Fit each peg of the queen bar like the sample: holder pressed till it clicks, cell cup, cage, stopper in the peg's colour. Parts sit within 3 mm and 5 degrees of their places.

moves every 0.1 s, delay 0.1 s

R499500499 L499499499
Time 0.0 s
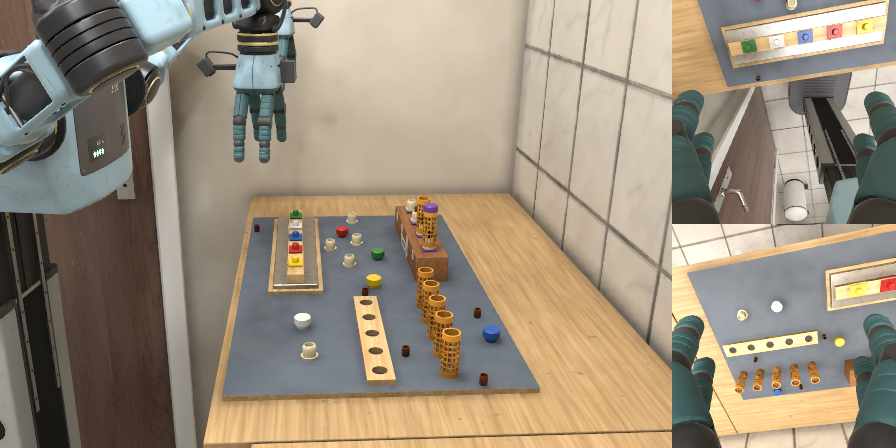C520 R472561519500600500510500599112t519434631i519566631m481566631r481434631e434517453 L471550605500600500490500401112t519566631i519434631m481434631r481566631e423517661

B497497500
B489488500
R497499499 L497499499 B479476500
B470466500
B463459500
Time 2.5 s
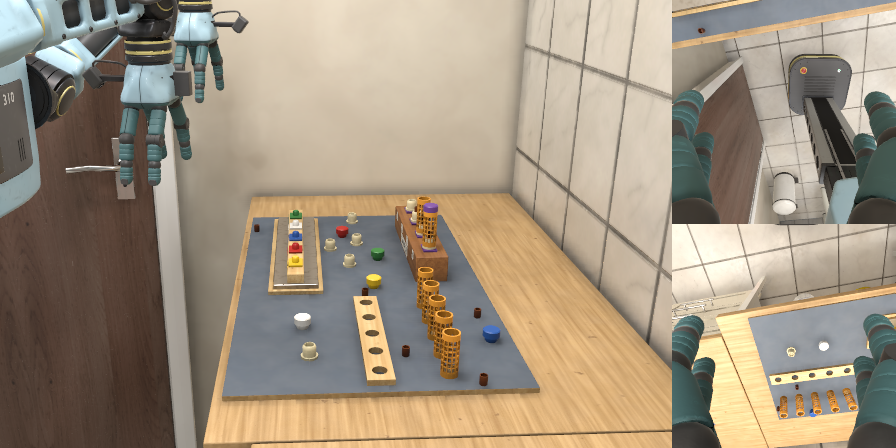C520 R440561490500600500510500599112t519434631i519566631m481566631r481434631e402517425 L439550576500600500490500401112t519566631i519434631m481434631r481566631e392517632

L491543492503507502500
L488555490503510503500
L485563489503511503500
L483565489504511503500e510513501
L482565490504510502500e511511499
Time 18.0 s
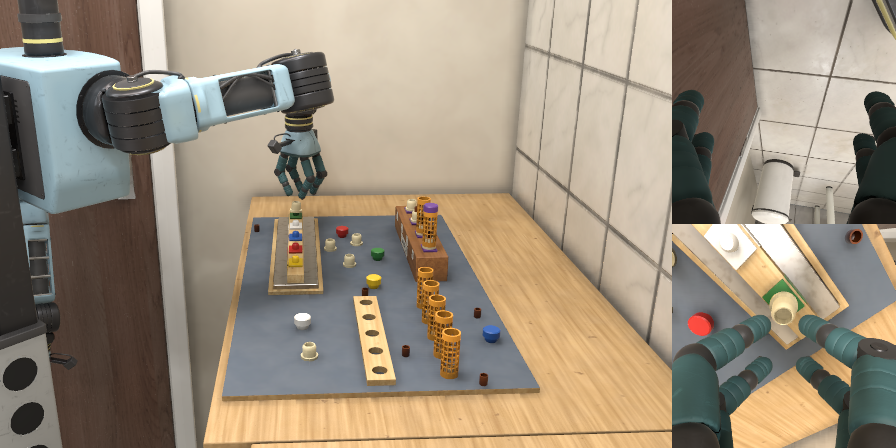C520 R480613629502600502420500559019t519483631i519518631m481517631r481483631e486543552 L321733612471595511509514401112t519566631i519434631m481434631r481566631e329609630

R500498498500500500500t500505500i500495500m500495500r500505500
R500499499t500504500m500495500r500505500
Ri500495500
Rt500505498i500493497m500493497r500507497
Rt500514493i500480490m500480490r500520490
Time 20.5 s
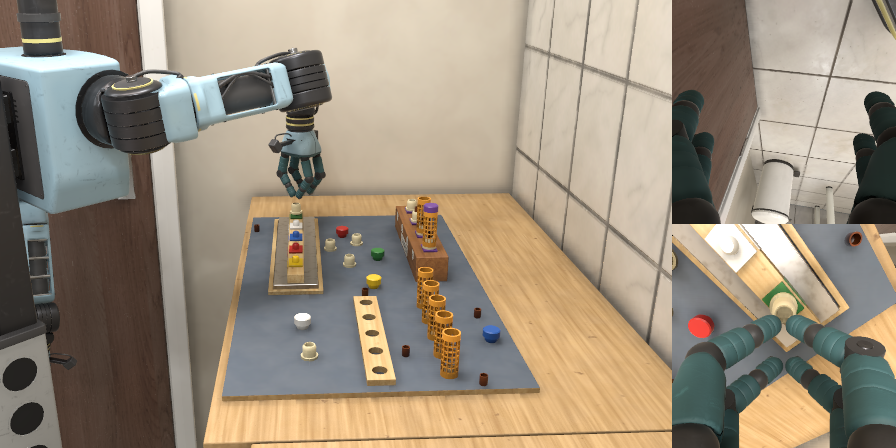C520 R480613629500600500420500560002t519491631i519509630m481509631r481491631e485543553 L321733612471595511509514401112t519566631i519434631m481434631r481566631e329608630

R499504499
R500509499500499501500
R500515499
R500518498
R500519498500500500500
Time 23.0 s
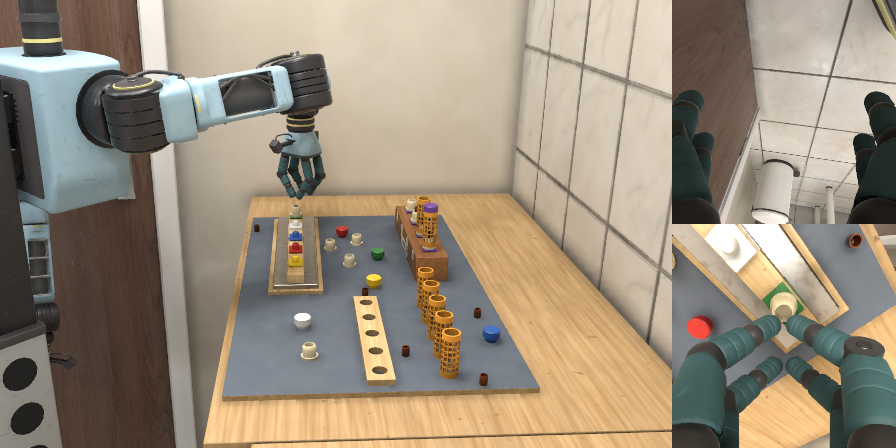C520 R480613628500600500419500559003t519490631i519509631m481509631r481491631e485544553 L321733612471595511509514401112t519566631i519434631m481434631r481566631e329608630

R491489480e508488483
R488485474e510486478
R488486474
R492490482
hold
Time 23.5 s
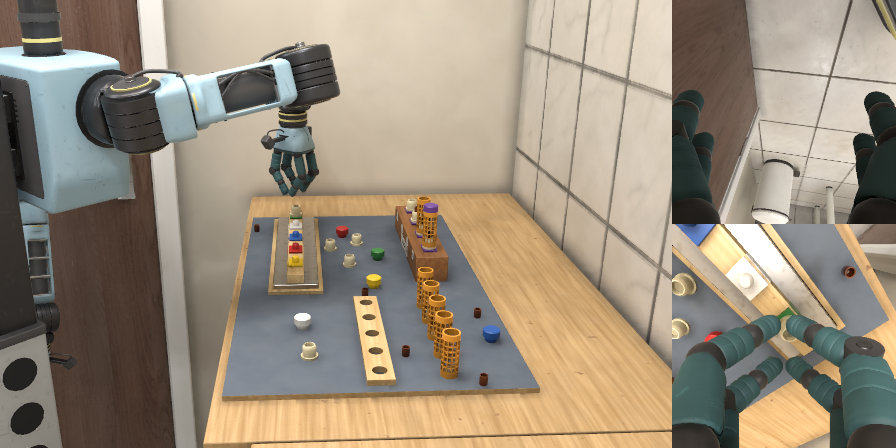C520 R476609620500600500419500559003t519490631i519509631m481509631r481491631e488540547 L321733612471595511509514401112t519566631i519434631m481434631r481566631e329608630

R499498497500501500500
hold
hold
hold
hold
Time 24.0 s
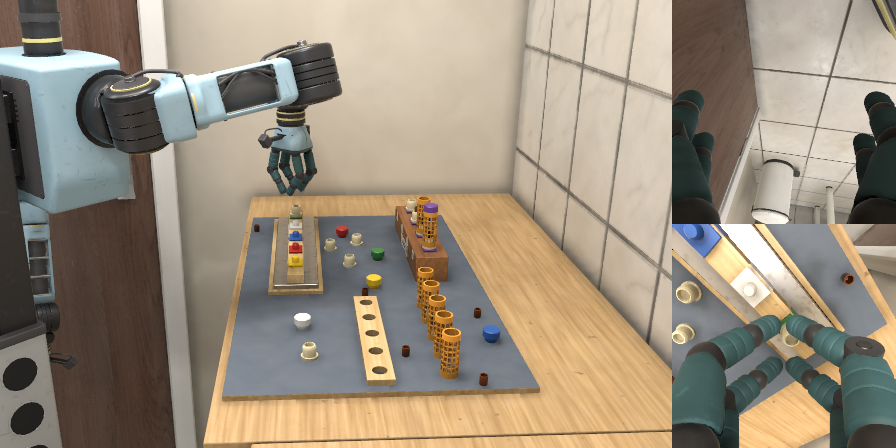C520 R476608619500600500420500560003t519490631i519509631m481509631r481491631e489539545 L321733612471595511509514401112t519566631i519434631m481434631r481566631e329608630

R500495499e499495502 L500495499e500495501
R500487499e499487502 L500487499e500487501
R499477499e499479501 L500477500e499478503
R499470499e499475501 L499470499e498472505
R499469499e499474501 L499469499e498471505
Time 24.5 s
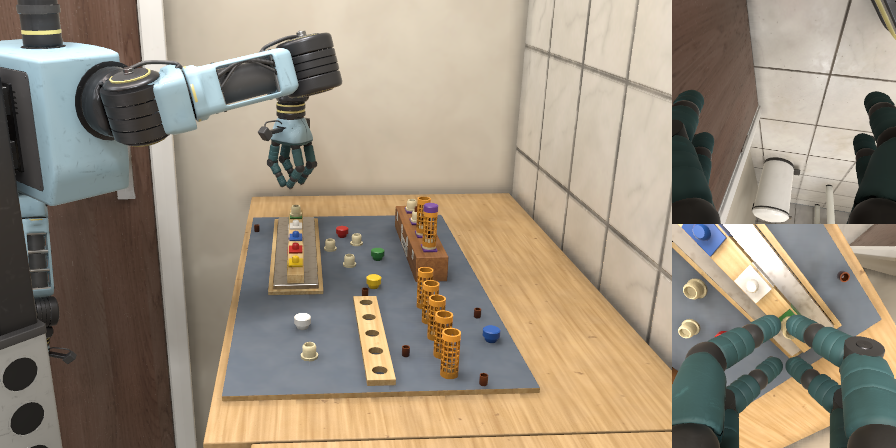C520 R476603619500600500420500560003t519490631i519509631m481509631r481491631e489535545 L321728612471595511509514401112t519566631i519434631m481434631r481566631e329605630

R500472499e499475501 L499472499e499473502
R500475499e500476501 L500476499e501475499
R500481499e500478502 L500481500e503479494
Re500485502 Le503487494
hold
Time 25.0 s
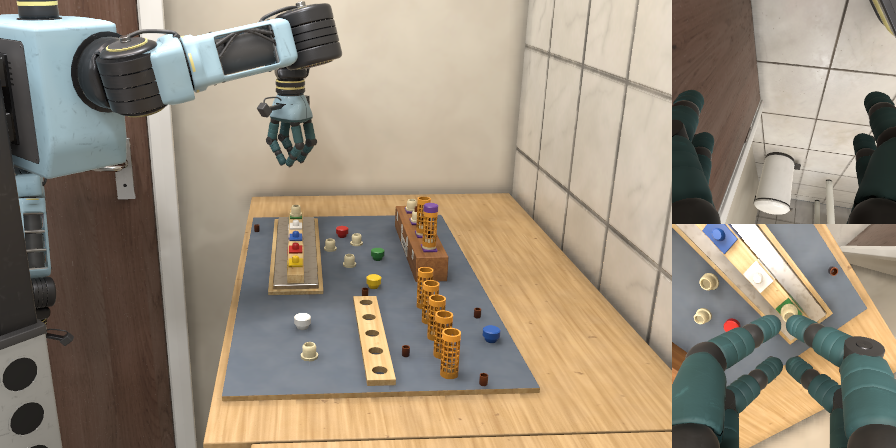C520 R476592619500600500420500560003t519490631i519509631m481509631r481491631e489524545 L321717612471595511509514401112t519566631i519434631m481434631r481566631e329593631

L500499499
hold
hold
hold
R507505496500505500500t500493500i500508500m500508500r500492500
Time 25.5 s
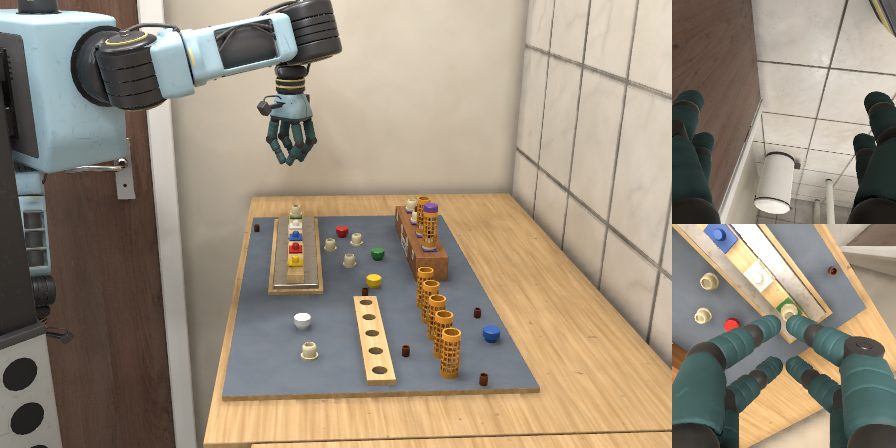C520 R476592619500600500420500560003t519490631i519509631m481509631r481491631e489522545 L321716612471595511509514401112t519566631i519434631m481434631r481566631e329592630

R516512493500512500500t500482500i500518500m500519500r500481500
R529523488500521500500i500517500
R538530485500528500500
R545536482500533500500m500505500r500495500
R547539481500536500500
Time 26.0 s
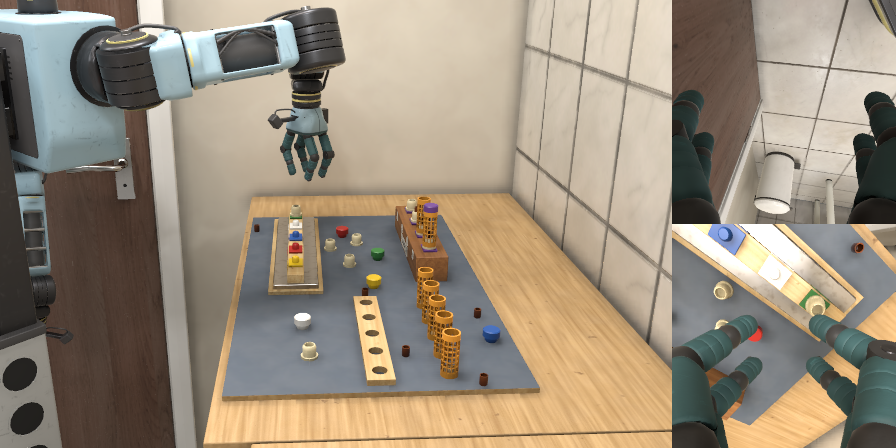C520 R486600616500600500437500578037t519473631i519527631m481527631r481473631e491526542 L321716612471595511509514401112t519566631i519434631m481434631r481566631e329592630

R547540480500537500500e504516493
R546539480500537499500e504518494
R544538481500536499500e501517495
R541536481500534499500
R534530484500528499500
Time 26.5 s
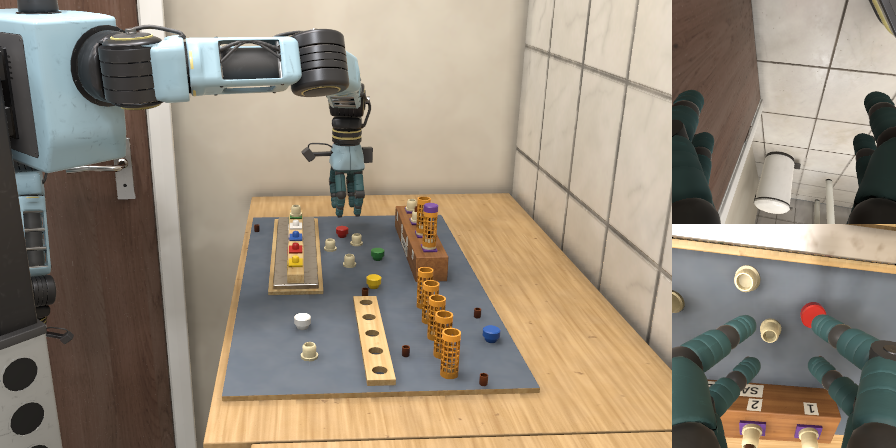C520 R506617608499600500487500599039t519472631i519528631m481527631r481473631e493534538 L321716612471595511509514401112t519566631i519434631m481434631r481566631e329592630

R525522488500520499500
R514512494500511499500
R505505497
hold
hold
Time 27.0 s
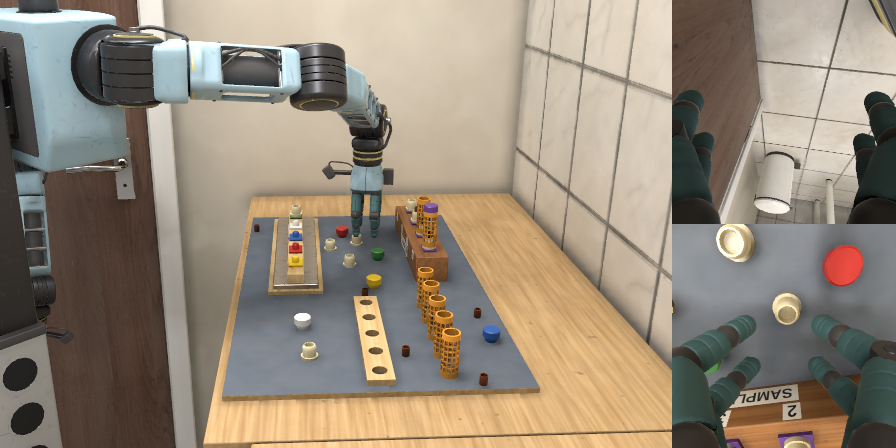C520 R515625605500600499511501599039t519472631i519528631m481527631r481473631e492539538 L321716612471595511509514401112t519566631i519434631m481434631r481566631e329592629

hold
hold
hold
R499498500
hold
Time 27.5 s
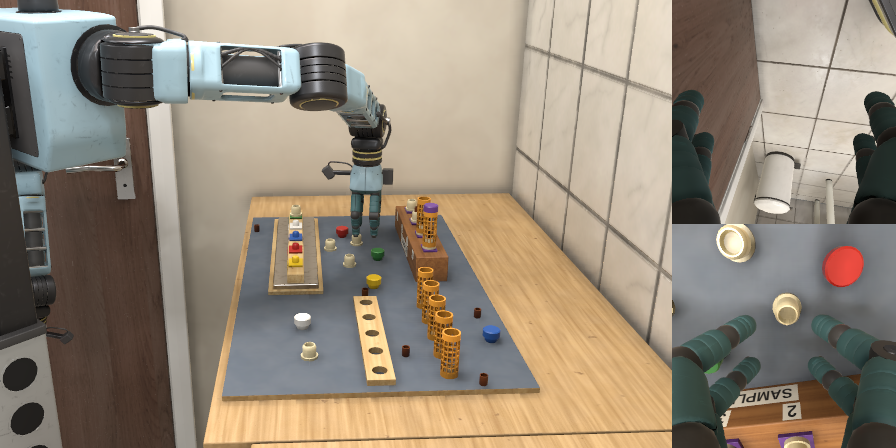C520 R515625605500600499510501599039t519472631i519528631m481527631r481473631e492539538 L321716612471595511509514401112t519566631i519434631m481434631r481566631e329592629

hold
hold
R499511500501501500500t500506500i500494500m500494500r500506500
R499520501t500512500i500488500m500488500r500512500
R499521501t500511500i500488500m500488500r500512500
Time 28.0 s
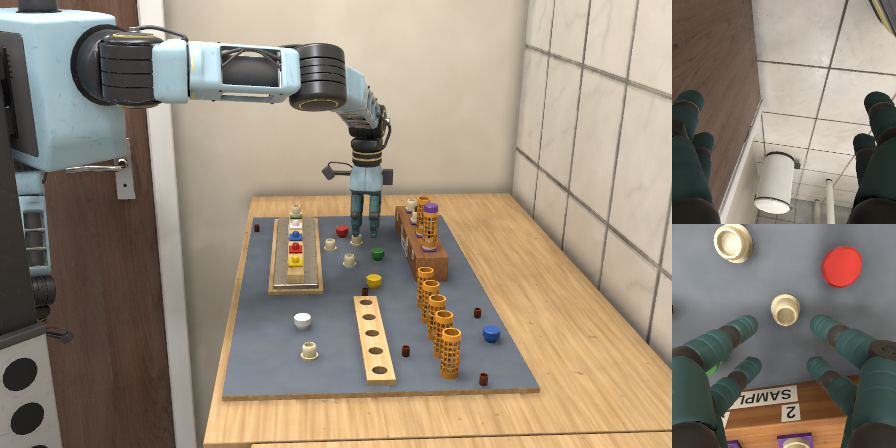C520 R515626605500600500511500599033t519476631i519525631m481525631r481475631e492539539 L321716612471595511509514401112t519566631i519434631m481434631r481566631e329592629

R499513501t500506499i500491498m500491498r500509498
Rt500503500i500496500m500497500r500504500
Rt500508497i500488496m500489496r500511496
Rt500518492i500475488m500477488r500523488
R499499499t500524487i500465479m500469480r500531480
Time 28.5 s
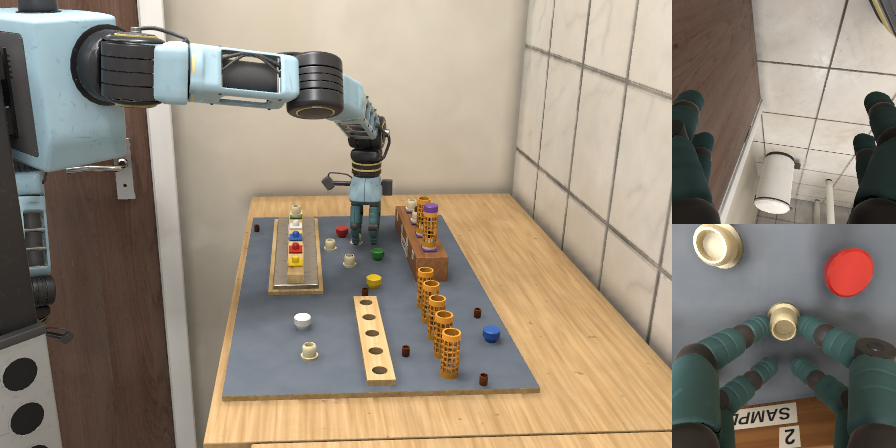C520 R515631606500600500511500599015t519485631i519516631m481510629r481490629e491543540 L321716612471595511509514401112t519566631i519434631m481434631r481566631e329592629

R497492499500501500500t500522489i500467480m500478486r500522486
R492483499500502500500t500522489i500465479m500478486r500522486
R479475500500504500500t500522489e505482492
R464472501500506500500i500465478m500477485r500523485e505479491
R451472502500507500500e504477491
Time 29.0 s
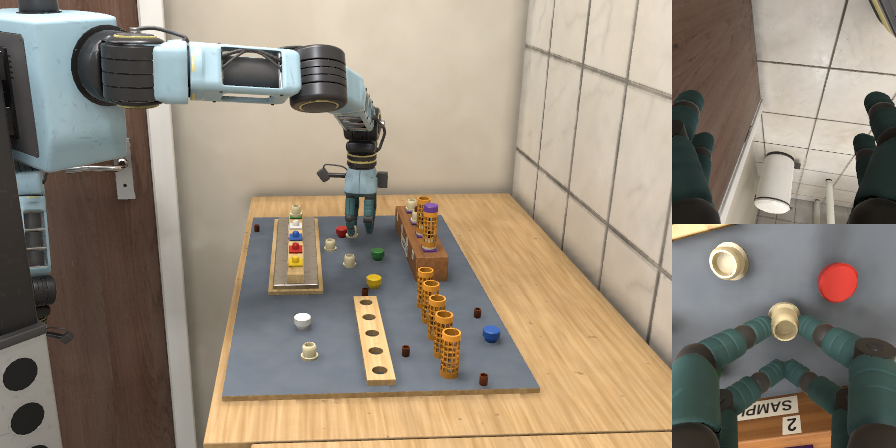C520 R512627606500600500513500599013t519486630i519516631m481505626r481495626e492540538 L321716612471595511509514401112t519566631i519434631m481434631r481566631e329592630

R445472502500508501500e502479494
R443475502500509501500e500480499
R446479502500509501500e499484502
R457489501e498491505
R470498501500504501500e499499504
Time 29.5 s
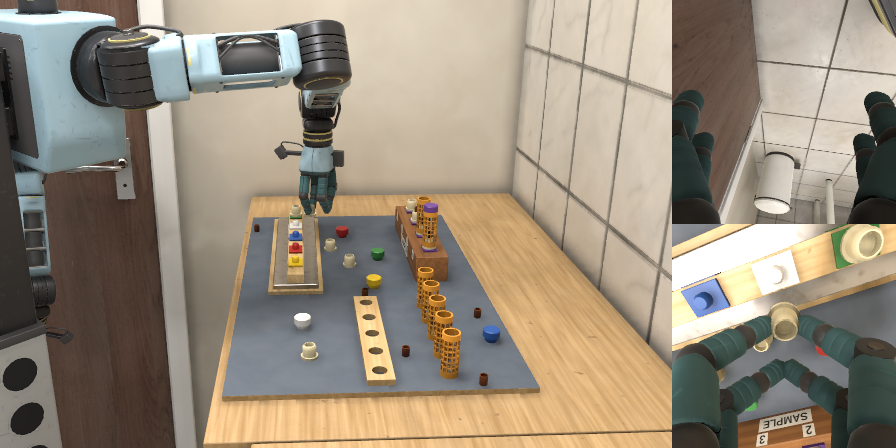C520 R488615607501600501526499597013t519486630i519516631m481505626r481495626e493530536 L321716612471595511509514401112t519566631i519434631m481434631r481566631e329592630

R484503500
hold
hold
R499500499
hold
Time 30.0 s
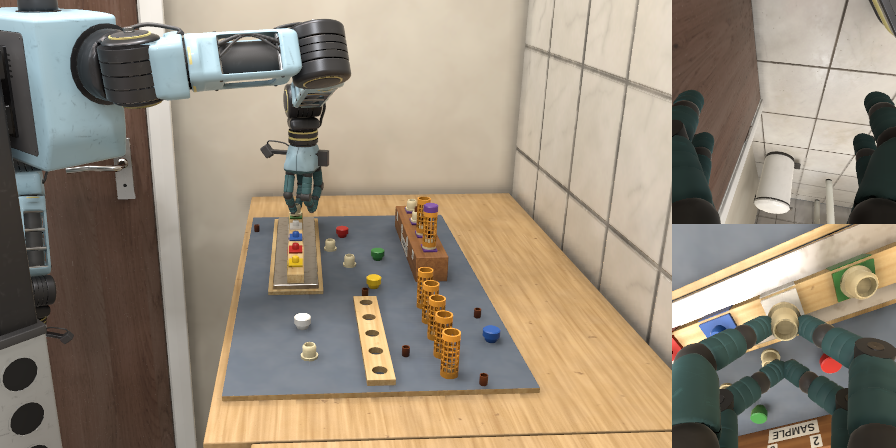C520 R483615607500600500528500596013t519486630i519516631m481505626r481495626e493530537 L321716612471595511509514401112t519566631i519434631m481434631r481566631e330592629

hold
hold
R499503498501500499500
R499507497502500499500
R500508497
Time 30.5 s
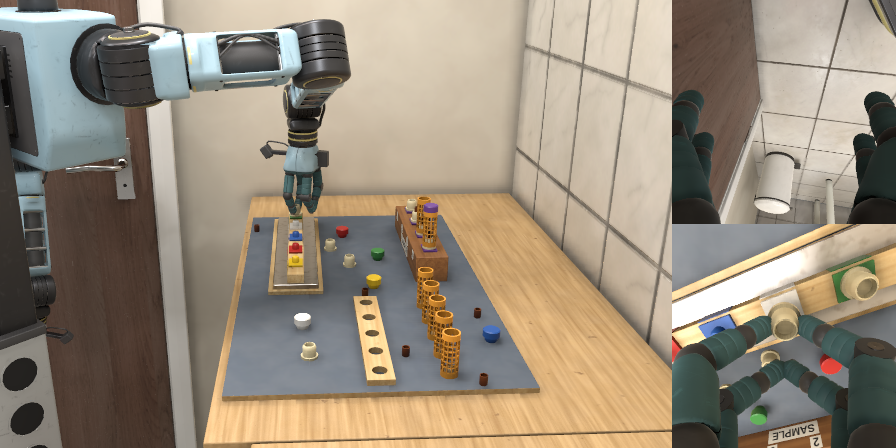C520 R482616607500600501528499596013t519486630i519516631m481505626r481495626e493530537 L321716612471595511509514401112t519566631i519434631m481434631r481566631e330592629

R500507498
R500507499
R500508499
R500511499
R500513499
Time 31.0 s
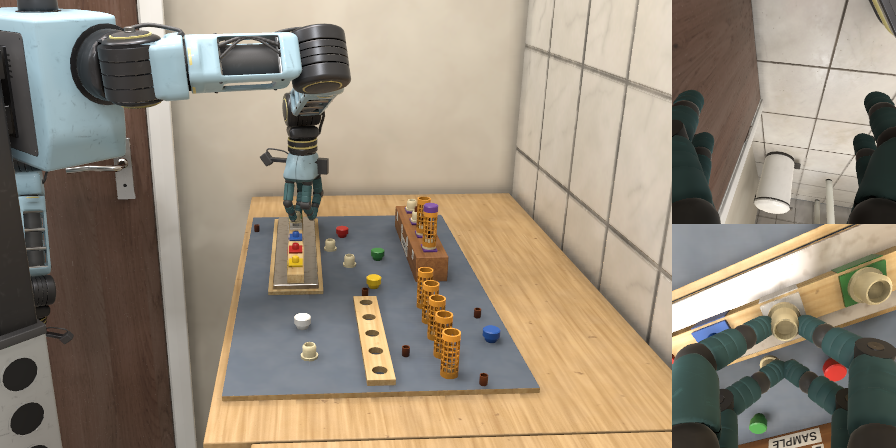C520 R483620607500600502528498596013t519486629i519516631m481505626r481495626e493532537 L321716612471595511509514401112t519566631i519434631m481434631r481566631e330592629

R500516499
R500518498
R501516499
hold
R500504499
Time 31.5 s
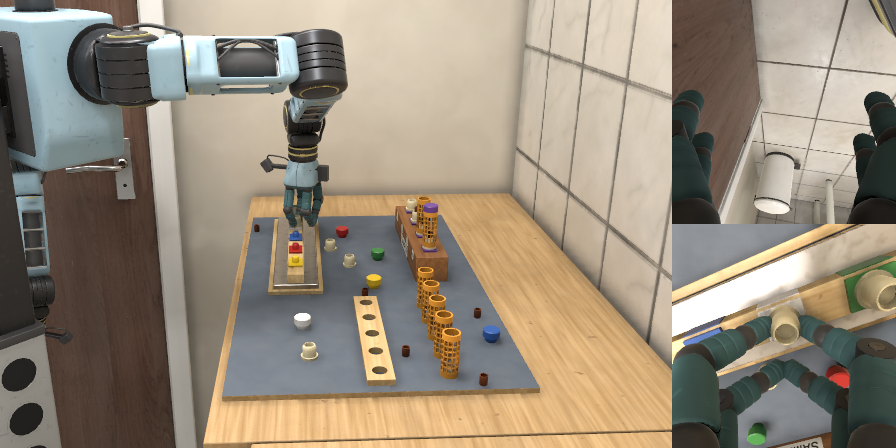C520 R483623607500600503528497596013t519487629i519516630m481505626r481495626e493534537 L321716612471595511509514401112t519566631i519434631m481434631r481566631e330592629

R500498499
R500497499
hold
R499498499
hold
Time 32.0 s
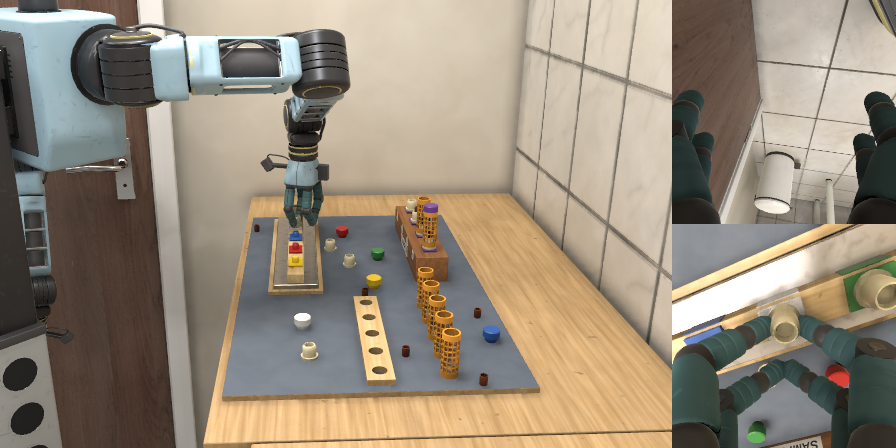C520 R483622607500600502528498596013t519486629i519516630m481505626r481495626e493534537 L321716612471595511509514401112t519566631i519434631m481434631r481566631e330592629

hold
Rt500517492i500472486m500482490r500518490
R499498499t500506498i500490497m500494497r500506497
Rt500499500i500501500m500501500r500499500
R500497499t500497500i500503500m500503500r500497500
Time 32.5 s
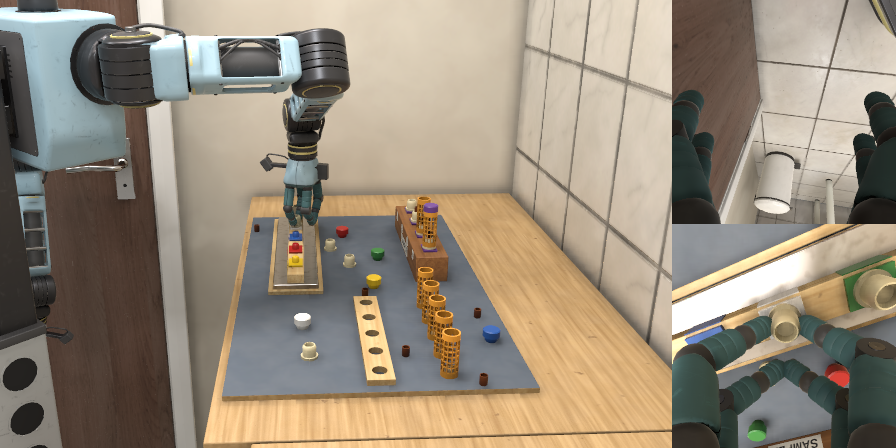C520 R483622607500600502528498596014t519486629i519516631m481506627r481495627e493534537 L321716612471595511509514401112t519566631i519434631m481434631r481566631e330592629

R500491499t500495500i500504499m500504500r500496500e500493498
R504483497500499500500t500488501i500511500m500515503r500485503e501490495
R516484491500491500500i500508500m500516503r500483503e503491488
R531491484499483500500t500494501m500514503r500485503e504496484
R541504479498477500500t500498501m500509502
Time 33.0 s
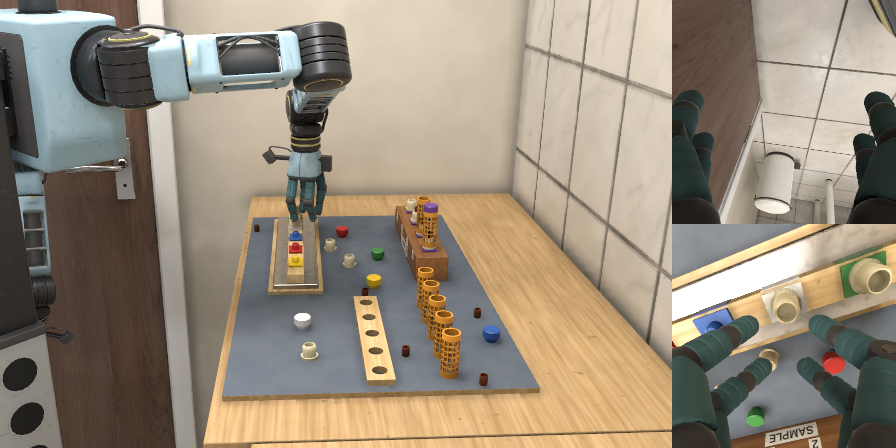C520 R486617605500600502523498597037t519473630i519526631m481520630r481480630e494531535 L321716612471595511509514401112t519566631i519434631m481434631r481566631e329592630

R543515478498477500500r500495501
R532521483498481500500
R520521489499487499500m500502500
R509514495r500499500
R503507498500497499500
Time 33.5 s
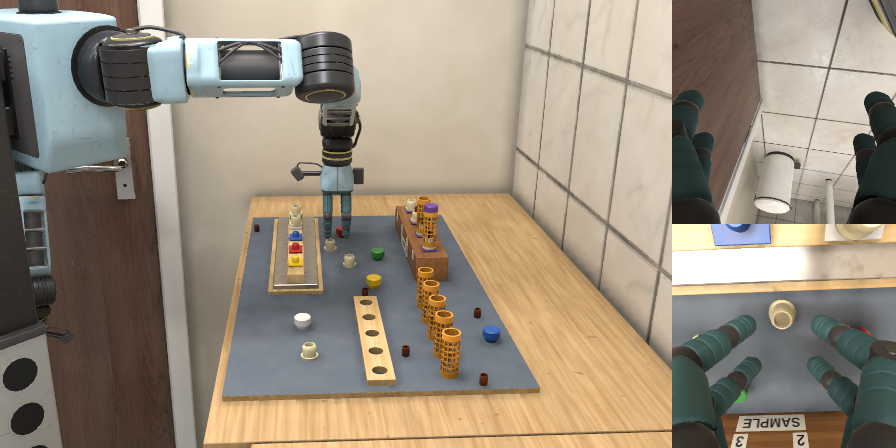C520 R500624598500600500495500600038t519472631i519527631m481527631r481473631e495534530 L321716612471595511509514401112t519566631i519434631m481434631r481566631e329592630

hold
hold
R499499499
R499501499t500506500i500495500m500494500r500505500
R500509499t500512500i500489500m500488500r500511500
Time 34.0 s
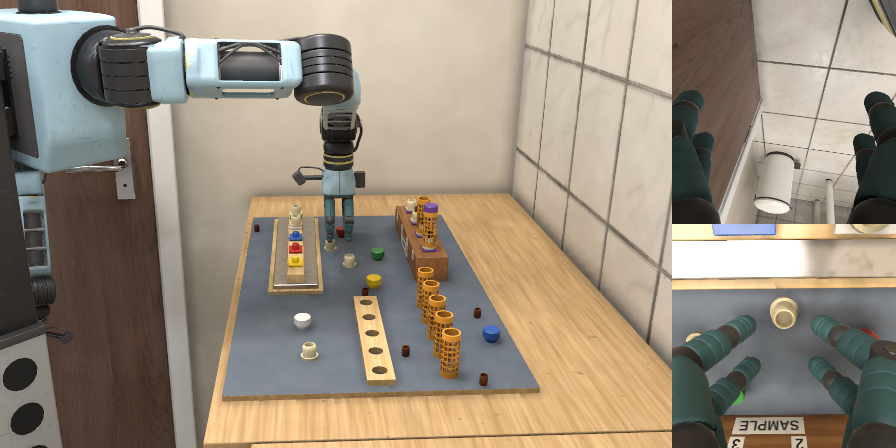C520 R501625598500600500494500600038t519472631i519527631m481528631r481473631e495535530 L321716612471595511509514401112t519566631i519434631m481434631r481566631e329592630

R501518499t500511500i500489500m500488500r500511500
R501518499t500504499i500495499m500494499r500506499
R500512500t500512496i500483494m500483494r500517494
Rt500505499i500495499m500494499r500505499
Rt500513495i500483493m500484493r500516493
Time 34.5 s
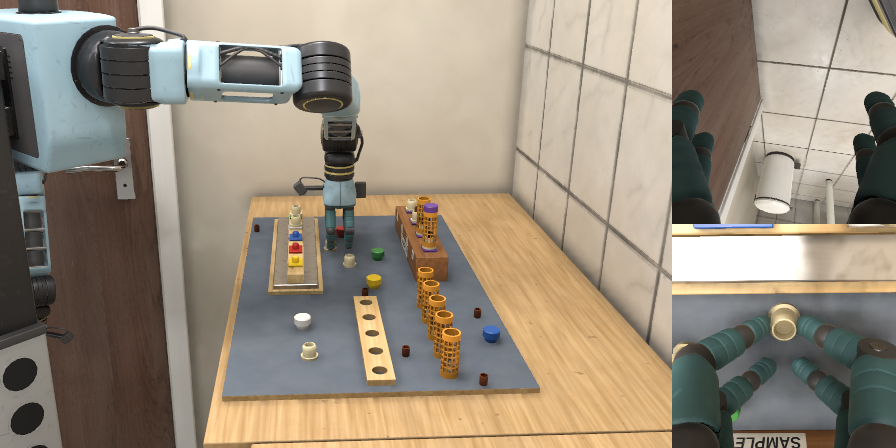C520 R501631598500600500494500600015t519485630i519516630m481510629r481489628e494538532 L321716612471595511509514401112t519566631i519434631m481434631r481566631e329592630

Rt500521490i500470484m500477487r500523487
R500500499t500522488i500467481m500476484r500524485
R499492499500501500500t500521490i500468483m500480487r500520488
R497483497500502500500t500519491i500470484m500481488r500519489
R487470493500509500500r500518489e504482487
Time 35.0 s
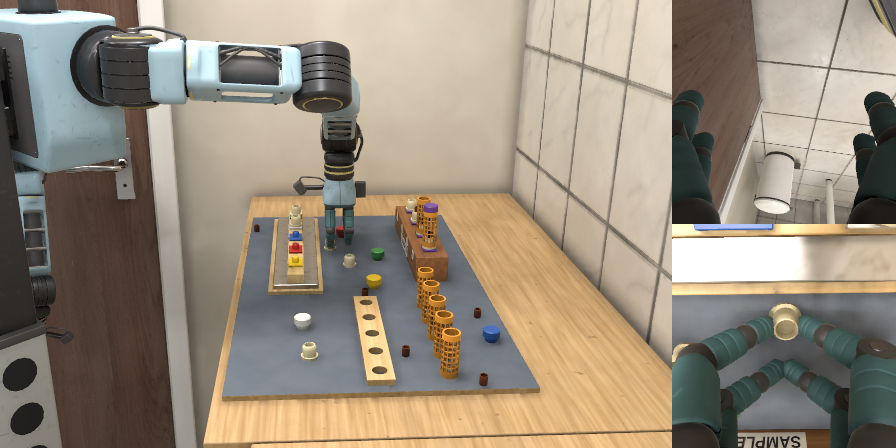C520 R501630598500600500494500600013t519487630i519516630m481505627r481495627e494538531 L321716612471595511509514401112t519566631i519434631m481434631r481566631e329592630

R476462488500517500500t500518492m500482489e503476481
R464461483500523500500
R459468481500524500500
R463482483500519500500t500518492i500471485m500483490r500517490
R473495488500513501500i500472486r500516491
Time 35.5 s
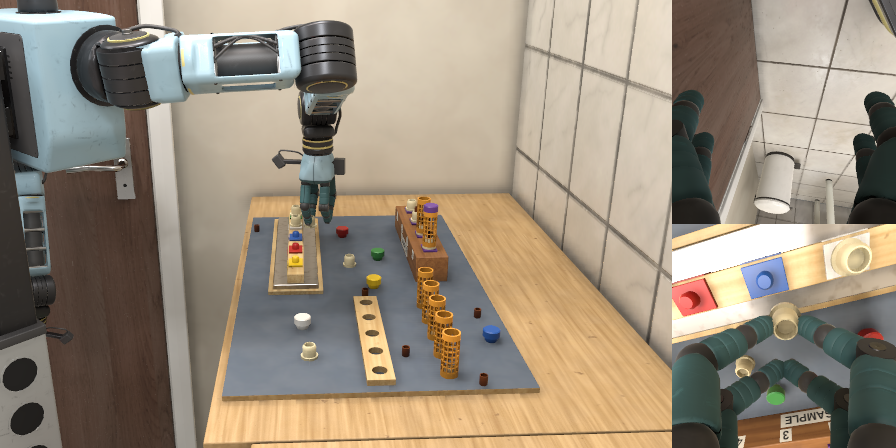C520 R491616593501600500517500599013t519487630i519516630m481505627r481495627e496530523 L321716612471595511509514401112t519566631i519434631m481434631r481566631e329592630

R485502493t500517493m500484491
R493502497i500473486
Rt500516493i500473487m500485492r500515492
Rt500516493i500475488m500486492r500514493
Rt500515494i500476489m500487493r500512494
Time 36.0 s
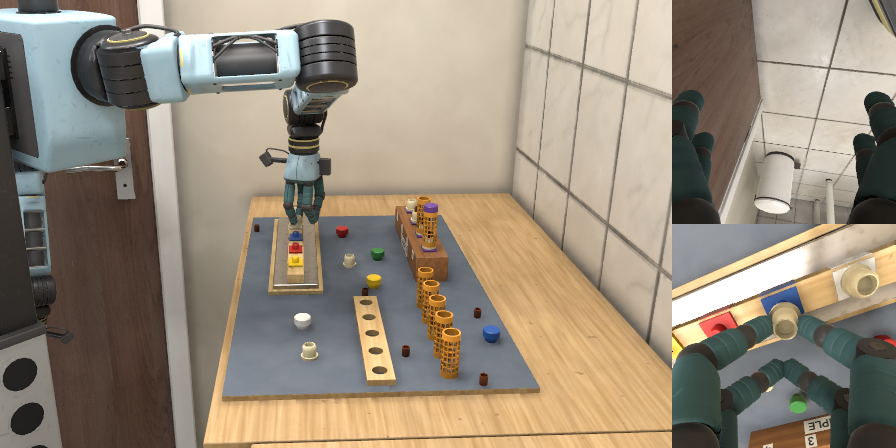C520 R484615590500600500528500596013t519486630i519516630m481505627r481494627e496529521 L321716612471595511509514401112t519566631i519434631m481434631r481566631e329592630

R499500499t500514495i500478490m500489494r500511494
R499503499t500513495r500511495
R498506498i500479491m500490495r500510495
R498506498t500511495i500481492m500492496r500508496
R498505499t500510496i500483493m500494497r500506497
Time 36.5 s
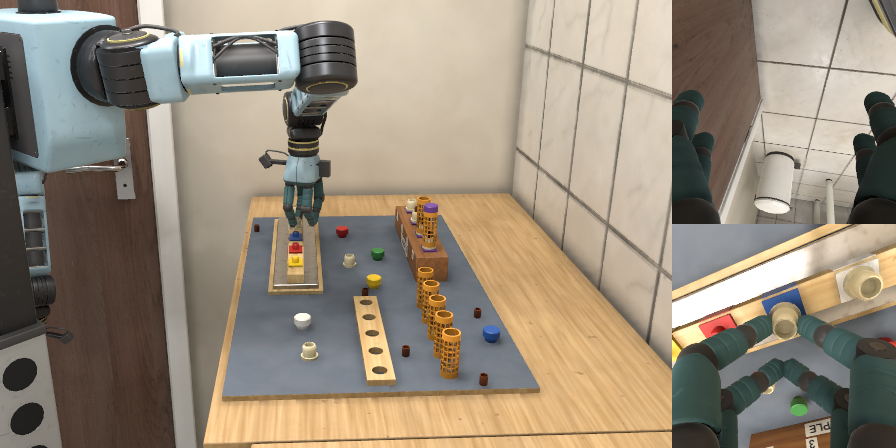C520 R484617590500600500528500596014t519486630i519516630m481505627r481494627e496530521 L321716612471595511509514401112t519566631i519434631m481434631r481566631e329592630

R499506499t500509497i500484494m500495498r500505498
R499508499
R500511499m500494497
R500514499m500495498r500505498
R500517499t500508497i500486495m500497498r500503498
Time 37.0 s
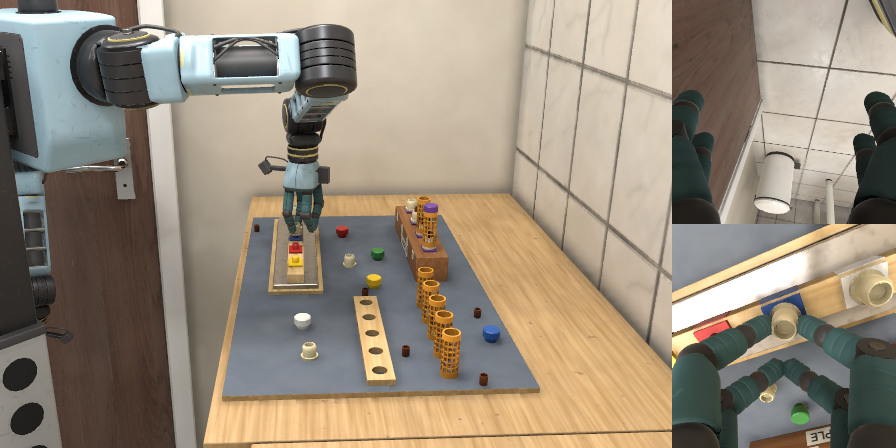C520 R484620590500600500528500596014t519485631i519516630m481506628r481494628e496531522 L321716612471595511509514401112t519566631i519434631m481434631r481566631e329592630

R500518499i500487496m500498499r500502499e499505508
R500515498t500507498i500488496
R501511498t500511496i500484494m500493497r500507497
R500504498t500517493i500474488m500484491r500515491
R500498499t500521490i500468483m500478486r500521487
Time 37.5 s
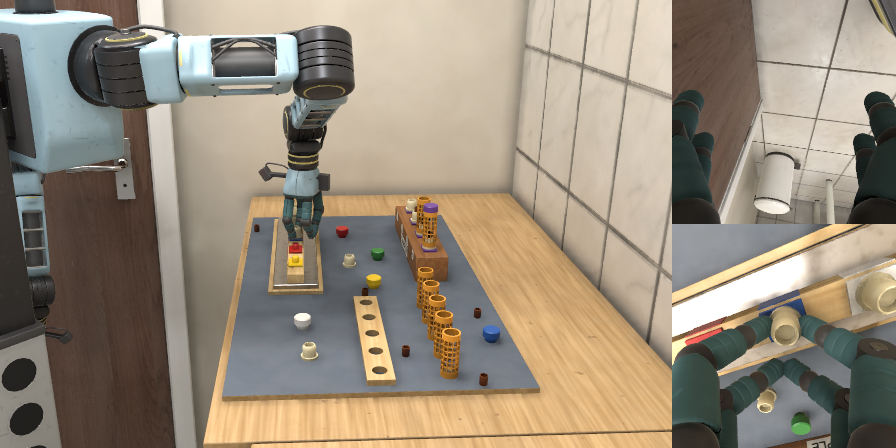C520 R483623590499600501528499596014t519486630i519517630m481506628r481493628e496532523 L321716612471595511509514401112t519566631i519434631m481434631r481566631e329592630

R500497499t500521490i500467482r500521487
Rt500518492i500471486m500483490r500517490
Ri500473487m500484491r500516491
Rt500517492m500485491r500515491
Rt500516493i500474488m500486492r500514492
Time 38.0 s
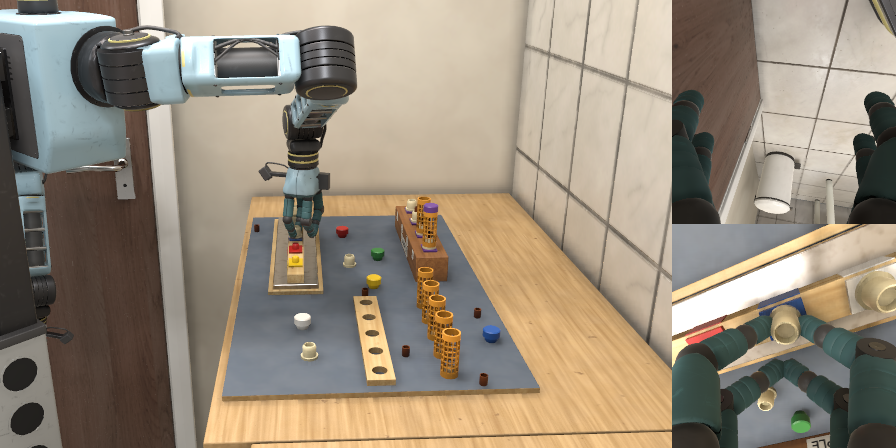C520 R484622590500600500528500596013t519487630i519516630m481505627r481494627e496532523 L321716612471595511509514401112t519566631i519434631m481434631r481566631e329592630

Rt500512496i500481492m500490495r500510495
R499498499t500504499i500493498m500496499r500504499
R499497499t500499500i500501500m500501500r500499500
Rt500497500i500503500m500503500r500497500
R500497499t500496500i500505500m500505500r500495500
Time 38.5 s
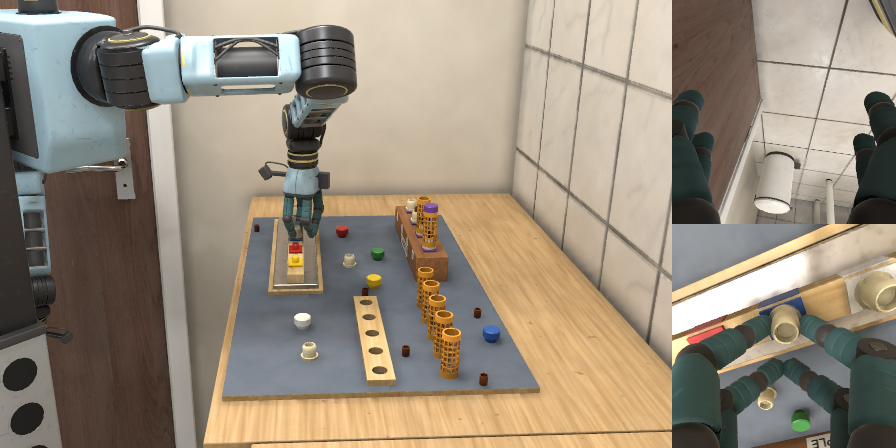C520 R484622590500600500528500596017t519485631i519518631m481507628r481493628e496531523 L321716612471595511509514401112t519566631i519434631m481434631r481566631e329592630

R500491498t500487500i500512500m500516502r500485502
R503485497500502500500t500490500i500509500m500517503r500484503
R515484489500509500500t500493500i500505500m500514502r500486502
R528489481500517500500m500508501r500492501
R539501473499523500500m500505501r500495501
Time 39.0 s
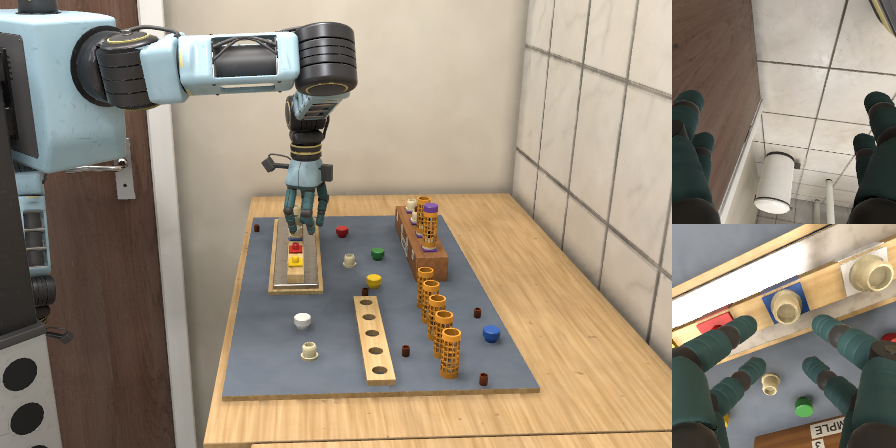C520 R486617588500600500533500594039t519473631i519528631m481524630r481476630e496530520 L321716612471595511509514401112t519566631i519434631m481434631r481566631e329592630

R543511470499526500500e499503475
R543518470499526500500e499504480
R540518473500525499500
R532515478500520499500
R523511483500514499500
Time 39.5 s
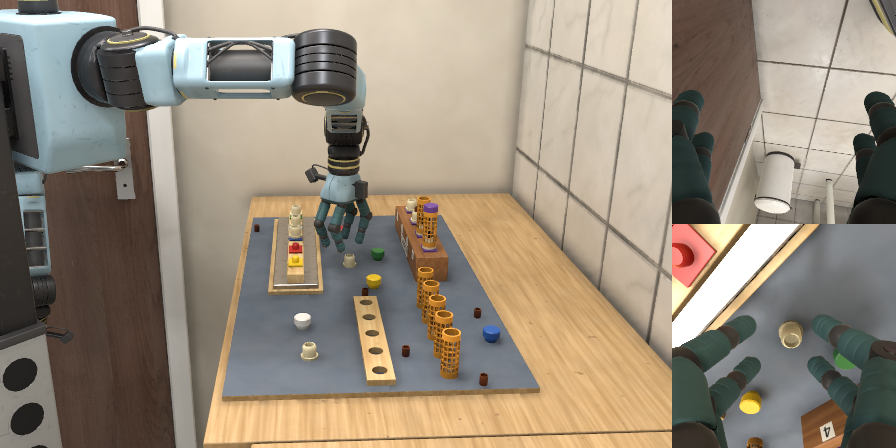C520 R505623577499600500566501576039t519473631i519528631m481527631r481473631e496532510 L321716612471595511509514401112t519566631i519434631m481434631r481566631e329592630

R513506490500508499500
hold
hold
hold
R499510501t500505500i500494500m500494500r500506500
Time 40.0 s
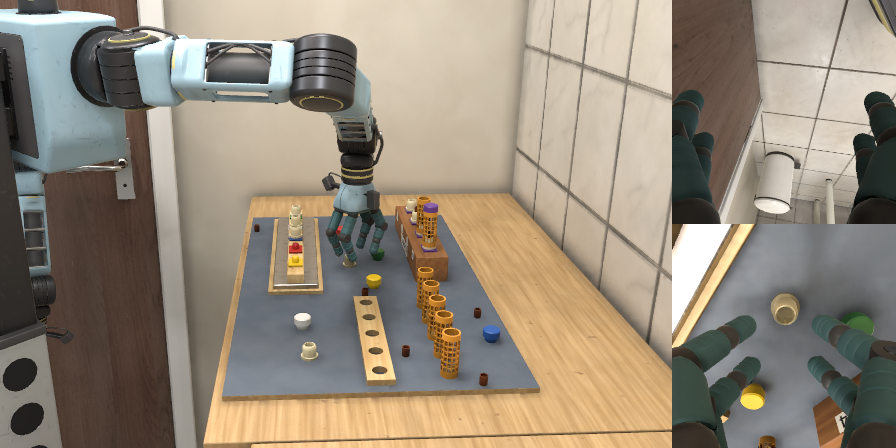C520 R509625573500600500573500569039t519473631i519528631m481527631r481473631e496533508 L321716612471595511509514401112t519566631i519434631m481434631r481566631e329592630

R499519502500499500500t500511500i500488500m500488500r500512500
R499520501t500511500i500488500e501511509
R499512501t500503499i500494498m500494498r500506498e500510504
R499504500t500511496i500483493m500482493r500518493e500506500
Rt500504499i500493498m500492498r500507498e500502500
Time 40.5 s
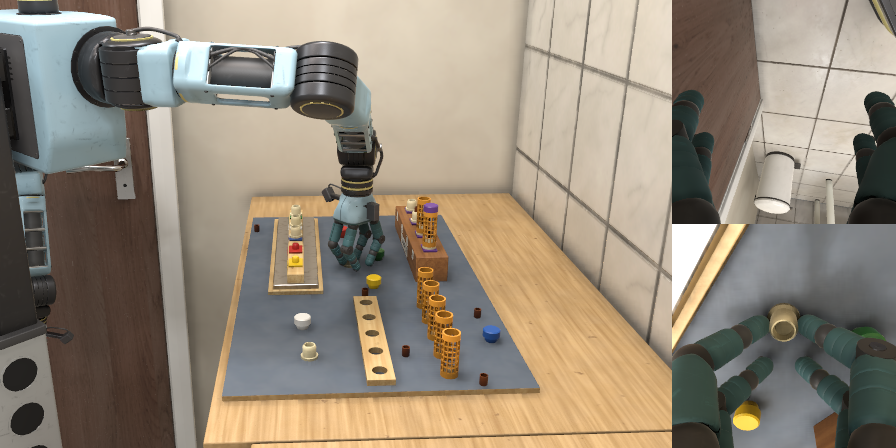C520 R509631574500600500572500569018t519482630i519517630m481516630r481484630e496536510 L321716612471595511509514401112t519566631i519434631m481434631r481566631e329592630

Rt500513496i500481493m500482493r500517493
R499498499t500521490i500469483m500477486r500523486
R498493499500501500500t500523488i500466480m500476483r500525484
R495485499500502500500t500523488m500476483
R483477498500507500500t500522489i500466479m500476484r500524484
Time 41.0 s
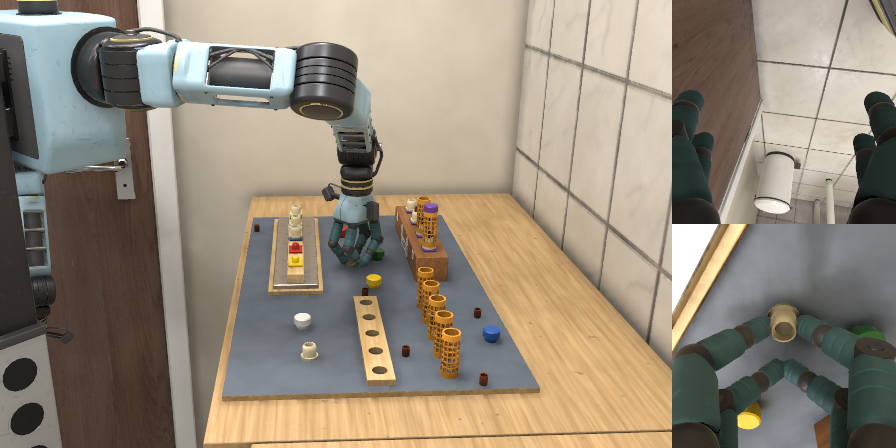C520 R509630574500600500573500569013t519485629i519515630m481505627r481495627e496536509 L321716612471595511509514401112t519566631i519434631m481434631r481566631e329592630

R470472497500512500500
R457470495500516500500
R451471495500518500500
R450474495500518500500
R453479495500516500500
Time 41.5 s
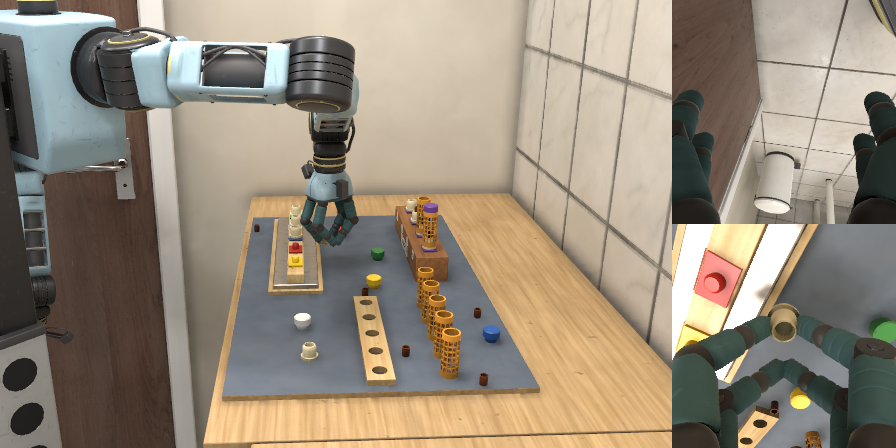C520 R495618572501600500585499553013t519485629i519515630m481505627r481495627e495533503 L321716612471595511509514401112t519566631i519434631m481434631r481566631e329592630

R463488496499512501500
R474498497499508501500
R486503498
hold
hold
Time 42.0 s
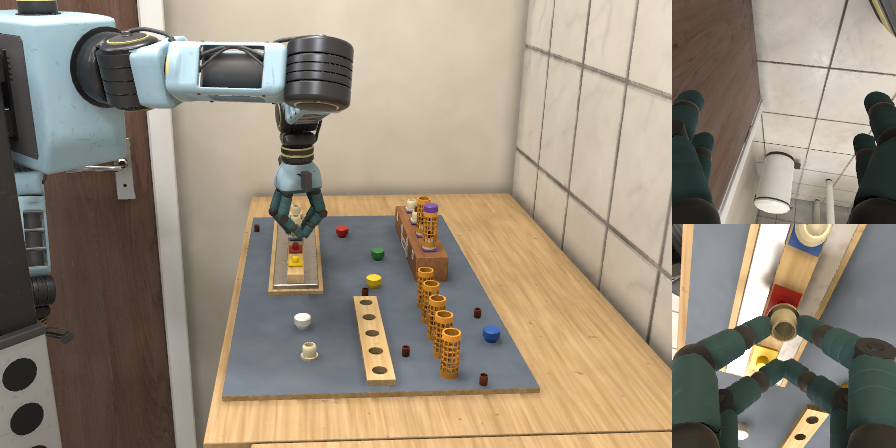C520 R482615571500600499591500541013t519485629i519515630m481505627r481495627e495533501 L321716612471595511509514401112t519566631i519434631m481434631r481566631e329592630

hold
R499506499501500500500
R499512499501500499500
R499514499
R499512499
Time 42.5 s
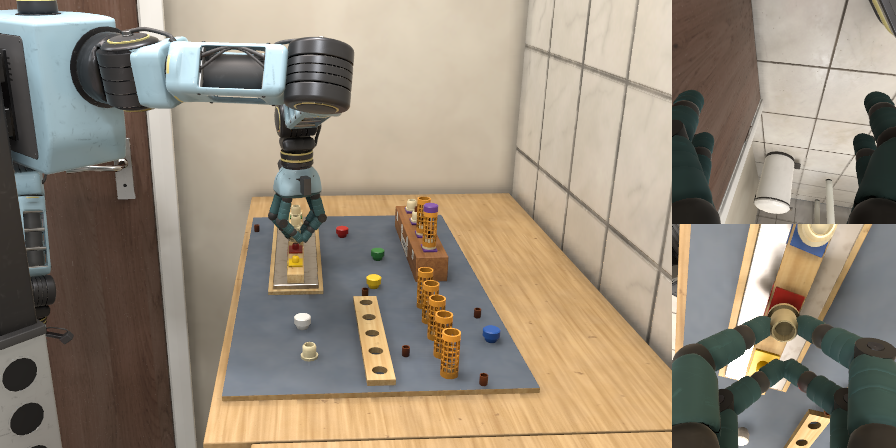C520 R482617571500600500591500541013t519485629i519515630m481505627r481495627e495533501 L321716612471595511509514401112t519566631i519434631m481434631r481566631e329592630

R499512499
R499513499
R499516499
R500518498e502502507
R501515498
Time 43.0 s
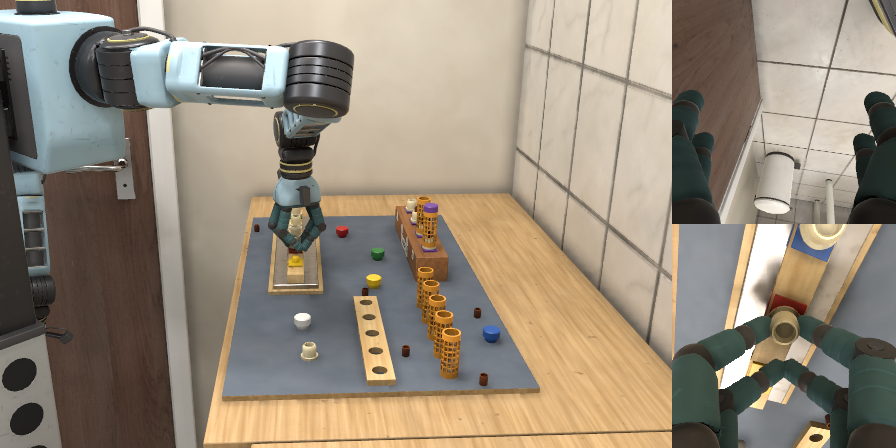C520 R482622571501600501591499541013t519486629i519515630m481505627r481495627e495535503 L321716612471595511509514401112t519566631i519434631m481434631r481566631e329592630

R500510498
R500504498
R500499499
R500498499
hold
